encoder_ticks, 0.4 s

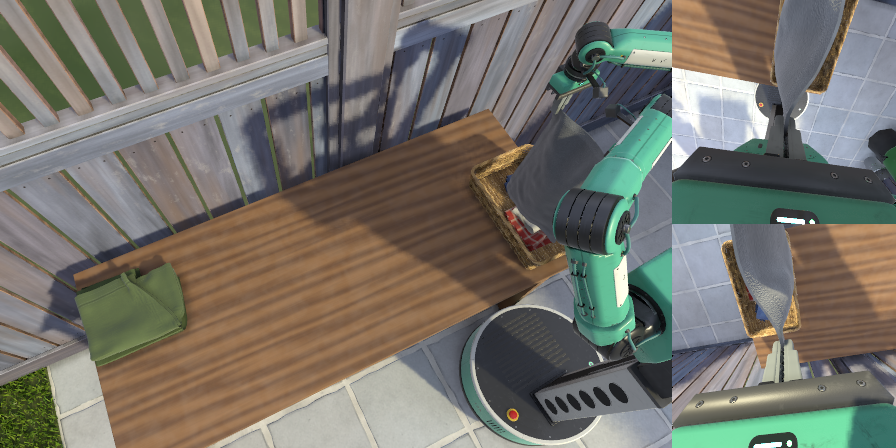R joints 135 7 -119 72 -39 90 56, 586 1 1338, -7 1 -100, 6 100 0, 3. L joints 154 19 -112 111 -31 79 -111, 365 15 1341, -3 0 -100, -5 -100 0, 3. Torso joints 709. Base. Camera 156 912 2326, 38 -21 -90, -48 -88 1
3585,2132,699,2871,1609,3074,2681,3,3795,2262,771,3307,1701,2943,789,3,709,0,0,2048

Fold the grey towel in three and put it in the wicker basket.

3585,2132,699,2871,1609,3075,2679,0,3795,2262,771,3306,1701,2943,790,1,709,0,0,2048
